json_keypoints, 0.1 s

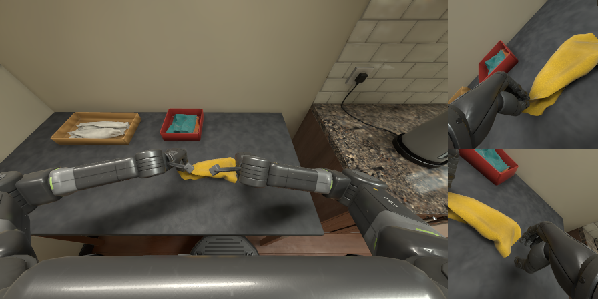R 355 -60 66, 0 0 -100, 100 1 0, 34, tips 15 22 124, 21 72 125, 4 71 125, -13 72 121, -27 74 109. L 389 173 41, 0 0 -100, -99 17 0, 0, tips 14 -39 124, 21 -50 126, 2 -49 126, -13 -47 122, -28 -49 109. Base. Head 0 53. Camera 67 1 594, 60 0 -80, 0 -100 0
{"right": {"points": [355.5, -59.4, 186.4, 327.9, -60.1, 66.5, 382.3, -59.7, 66.3], "thumb": [14.9, 22.1, 123.9], "index": [21.0, 71.6, 125.2], "middle": [4.0, 71.4, 125.0], "ring": [-12.5, 72.3, 121.2], "little": [-27.4, 73.7, 109.5]}, "left": {"points": [389.0, 173.2, 161.1, 378.9, 174.4, 41.1, 398.6, 170.9, 41.1], "thumb": [14.3, -38.5, 124.4], "index": [21.1, -50.5, 125.6], "middle": [2.3, -48.9, 126.1], "ring": [-12.7, -47.1, 121.7], "little": [-28.0, -49.0, 109.2]}, "base": [0.0, 0.0, 0.000], "head": [0.000, 0.918]}

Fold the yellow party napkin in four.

{"right": {"points": [354.1, -45.6, 174.6, 326.8, -46.7, 54.7, 380.6, -45.7, 54.5], "thumb": [14.7, 21.8, 124.1], "middle": [4.0, 71.8, 124.9], "little": [-27.4, 74.0, 109.6]}, "left": {"points": [389.0, 173.4, 161.0, 378.9, 174.7, 41.1, 398.8, 171.3, 41.0], "thumb": [20.0, -73.8, 106.2], "index": [18.8, -28.6, 114.5], "middle": [5.2, -37.5, 119.7], "ring": [-12.7, -47.6, 121.6]}, "base": [0.1, 0.0, 0.000]}
